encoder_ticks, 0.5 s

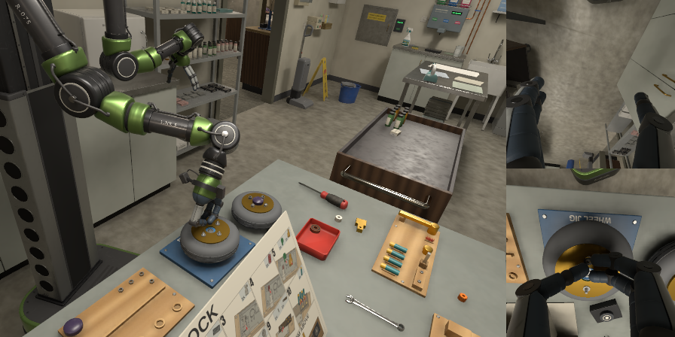R joints -10 21 63 -37 -99 -70, 570 -203 78, 0 0 -100, 20 98 0, 0, tips 0 -11 129, 12 8 131, -12 4 129. L joints 63 -8 118 -43 -111 -86, 166 550 193, 4 13 -99, -98 17 -1, 126, tips 0 75 145, 12 -74 147, -12 -74 147. Torso joints 845. Base. Camera 781 -837 648, -14 85 -50, 97 23 12
1938,2292,2767,1624,919,1248,0,0,-11,129,12,8,131,-12,4,129,2765,1962,3395,1562,790,1072,126,0,75,145,12,-74,147,-12,-74,147,845,0,0,2048

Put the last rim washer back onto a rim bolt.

1938,2296,2752,1625,929,1256,0,0,-8,127,12,5,129,-12,4,129,2765,1962,3395,1562,790,1072,126,0,75,145,12,-74,147,-12,-74,147,845,0,0,2048
